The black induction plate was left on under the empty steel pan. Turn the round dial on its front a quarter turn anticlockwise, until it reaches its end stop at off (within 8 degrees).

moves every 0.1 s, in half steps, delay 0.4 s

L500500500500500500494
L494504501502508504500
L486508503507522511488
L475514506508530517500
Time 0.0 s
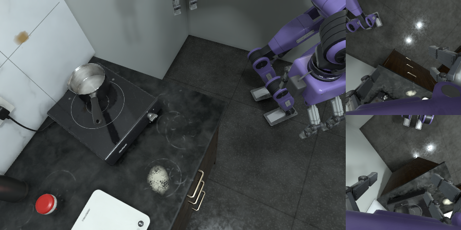C563 R482640429500600500532500405128e486616505 L557647324500600500532500405128e632623321

L467520508509530520484
L458526511508530521500
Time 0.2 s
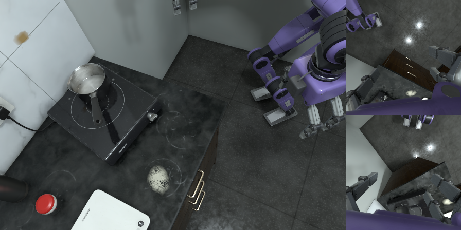C563 R482640429500600500532500405128e486616505 L556647324500600500531500405128e632623321

L449532513507528523494
L444534515505528522500
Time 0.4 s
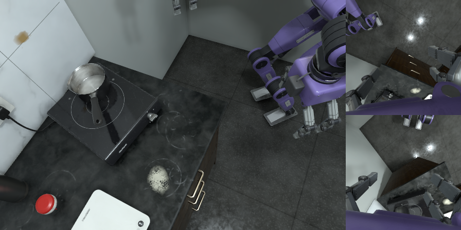C563 R482640429500600500532500405128e486616505 L554649324495600504521505402123e633624321

L444534515504528524493
L445532513505526526500
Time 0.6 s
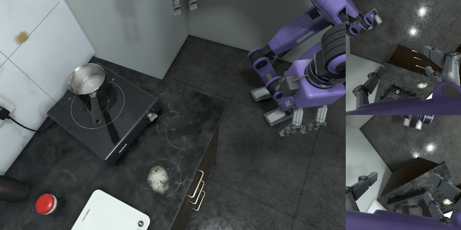C563 R482640429500600500532500405128e486616505 L550651325488599508509509401111e634626321

L448532512505526526494
L448530512504526528500
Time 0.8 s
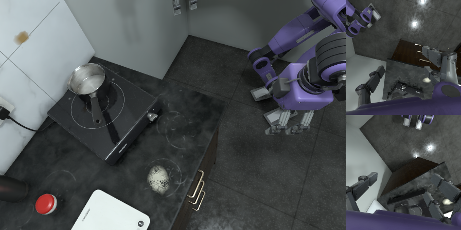C563 R482640429500600500532500405128e486616505 L544655327481597512497512401105e634627321

L448530512503524530494
L448530512501522529500e504504500
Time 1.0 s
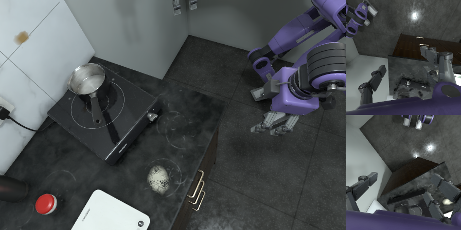C563 R482640429500600500532500405128e486616505 L538659328474595516485512402099e634628321

L449528510501522529494e500500500
L451528510498522529500e498508499
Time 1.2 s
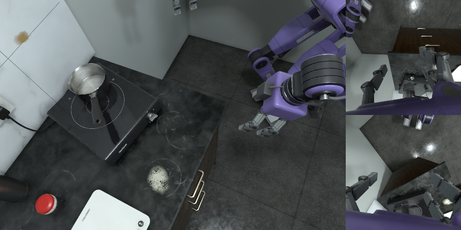C563 R482640429500600500532500405128e486616505 L532662330467592521474512404094e634629321

L453528511497522531494e497514498
L453526511497522531500
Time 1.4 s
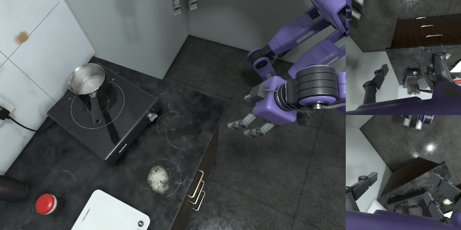C563 R482640429500600500532500405128e486616505 L526666331459588525464509407088e634630321

L453524511497520531493
L454524509494518532500
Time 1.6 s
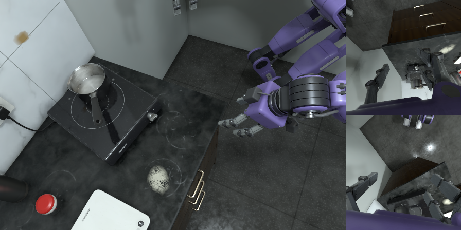C563 R482640429500600500532500405128e486616505 L520669332452583529455505411082e633629321

L455524508492518532494
L457522509492518532500
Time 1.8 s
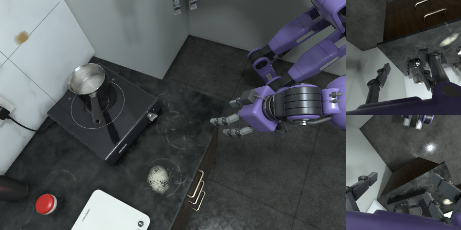C563 R482640429500600500532500405128e486616505 L515672333446577532447498415077e633631320

L457522509490518531494
L458522507490518531500
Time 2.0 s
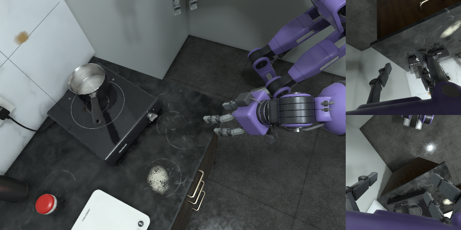C563 R482640429500600500532500405128e486616505 L510674335440571536441490420070e631631320

L460520508488518530494
L460520508486516529500e479564499
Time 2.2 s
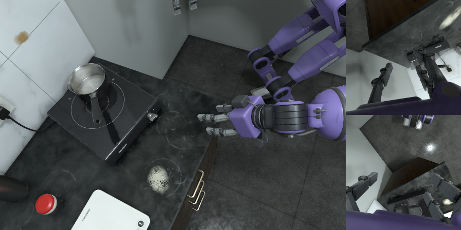C563 R482640429500600500532500405128e486616505 L505677335434565538437480425065e630633320

L460518508485516531494e477574502
L462518507484516530500
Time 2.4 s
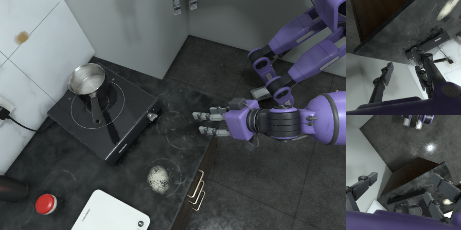C563 R482640429500600500532500405128e486616505 L500680336430559540435469431059e628636319

L465518507483516527494
L465518507481516526500
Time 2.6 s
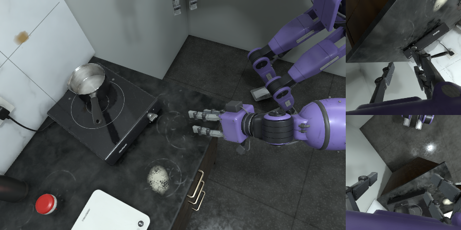C563 R482640429500600500532500405128e486616505 L496682337426552543434459437053e626642319

L465516507481516526494
L467514508479516527500
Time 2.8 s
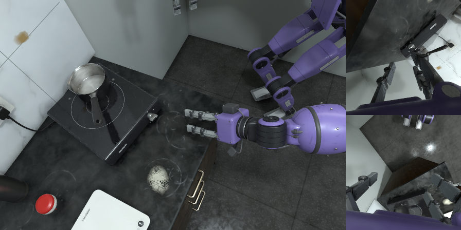C563 R482640429500600500532500405128e486616505 L491684338424546545435448444047e623650319

L468514506477514526494
L469514504476514523500e465538514
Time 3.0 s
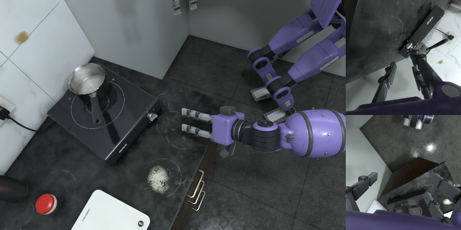C563 R482640429500600500532500405128e486616505 L487686339422541547438438452042e620659320

L471514505476516520500e464530513
L474512505476516520500e463530514
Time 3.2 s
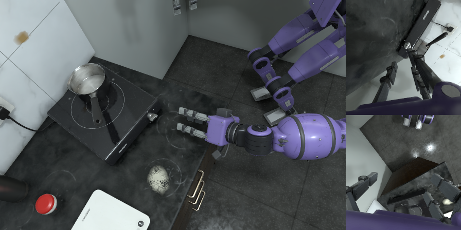C563 R482640429500600500532500405128e486616505 L484687339421537549442428462036e616667322

L472510504476516520500e464524513
L473510502474516519500
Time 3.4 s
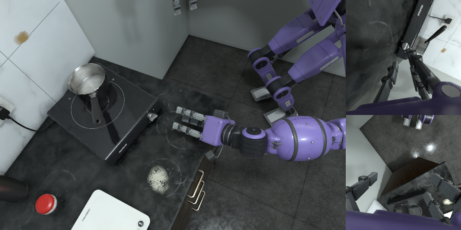C563 R482640429500600500532500405128e486616505 L480689340421534551447420472030e613673324

L475510503471516517500
L476508504472516515500
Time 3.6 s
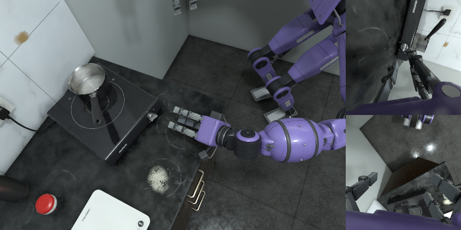C563 R482640429500600500532500405128e486616505 L477691341422533553452414483030e608677325

L477508502472516515500
L485506502479512511500
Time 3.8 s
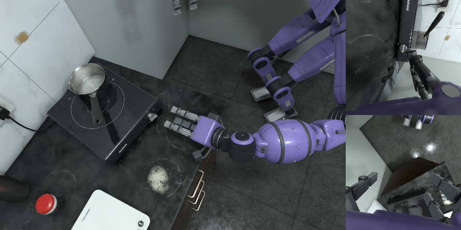C563 R482640429500600500532500405128e486616505 L474692341423532555459409495030e604680327

L493502500491504504500
hold
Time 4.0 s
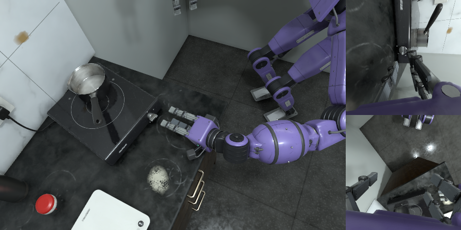C563 R482640429500600500532500405128e486616505 L471693342424533556465407508030e600681328

hold
L499502502500500500495
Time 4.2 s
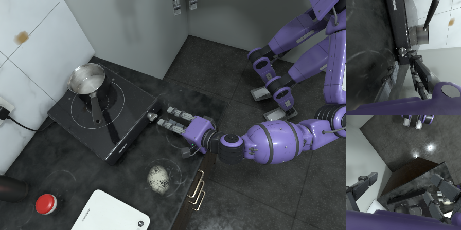C563 R482640429500600500532500405128e486616505 L469694342426535557471406519030e596682329

L483508513
L466514524500500500491
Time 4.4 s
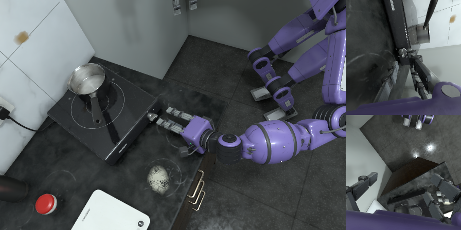C563 R482640429500600500532500405128e486616505 L468694342426536557472407522030e594682329

L461516525
L466516524
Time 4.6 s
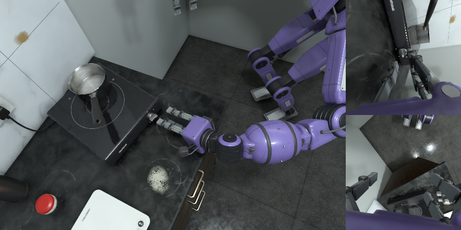C563 R482640429500600500532500405128e486616505 L468694342426536557472407522030e595682329

L475512517
L483508513
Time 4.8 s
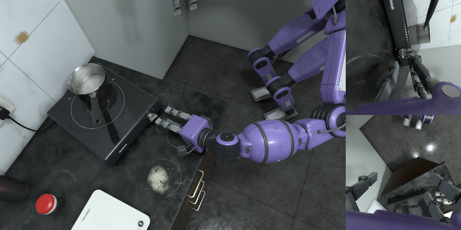C563 R482640429500600500532500405128e486616505 L465695344426536557472407522023e593682330

L491504506
hold
